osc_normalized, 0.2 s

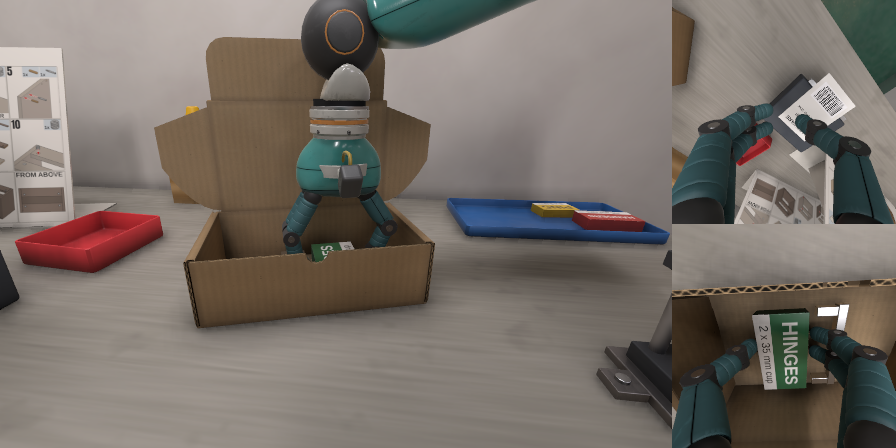R 424 -294 27, 0 1 -100, 53 85 0, 57, tips 0 -38 145, 12 36 147, -12 36 147. L 602 48 161, -2 -8 -100, 12 99 -8, 24, tips 0 21 145, 12 -20 146, -12 -20 146. Base. Head -42 21. Camera 174 -63 209, 69 -63 -36, -67 -74 0

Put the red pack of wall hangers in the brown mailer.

[-0.013, -0.021, 0.274, 0.001, 0.002, -0.027, 0.09, 0.000, 0.000, 0.000, 0.000, 0.000, 0.000, 0.000, 0.008, -0.001, 0.000, 0.000, 0.000, 0.000, 0.000, 0.000, 0.62, 0.000, 0.000, 0.000, 0.000, 0.000, 0.000, 0.000, 0.000, 0.000, 0.000, 0.000, 0.000, 0.000, 0.000]
